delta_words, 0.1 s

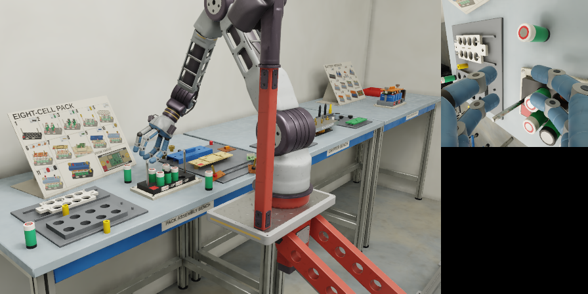R -256 456 1417, -53 75 -40, 47 65 60, 38, tips 19 -27 146, 18 27 147, -18 27 147, -18 -27 147. Base. Camera 1430, 0 29 96, 100 -1 0

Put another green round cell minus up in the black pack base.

R left 20 down 2 away 11 tipaway 14 ccw 19 tipleft 12 open 1t500500500i500500500m500500500r500500500
